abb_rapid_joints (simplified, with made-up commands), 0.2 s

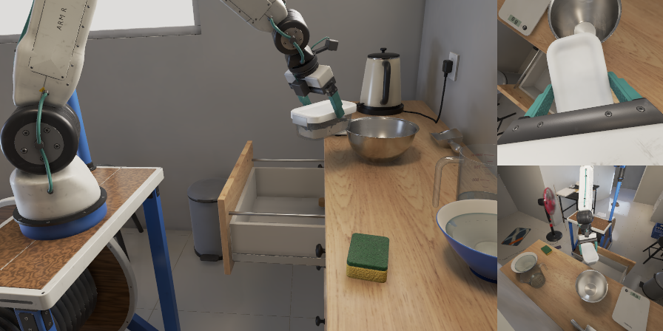R joints -29 18 112 23 23 -37, 771 304 401, 34 36 -87, 73 -68 0, 97. Camera 765 -697 663, -17 91 -38, 98 17 -5
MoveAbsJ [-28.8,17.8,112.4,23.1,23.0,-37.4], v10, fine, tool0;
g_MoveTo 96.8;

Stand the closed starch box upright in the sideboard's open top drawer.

MoveAbsJ [-32.0,18.3,112.6,30.3,24.2,-48.9], v300, fine, tool0;
g_MoveTo 84.0;
